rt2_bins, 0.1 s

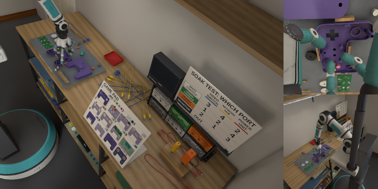R 547 27 886, 0 0 -100, -51 86 0, 39, tips 0 -27 133, 111 -36 131, 16 22 132, -16 22 132, -113 -37 129. Base. Camera 40 -1109 1983, 51 37 -78, 73 -66 17

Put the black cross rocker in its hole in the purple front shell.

0 132 132 127 128 128 123 220 128 131 128 128 128 128 126 126 128 129 126 128 128 128 128 128 128 128
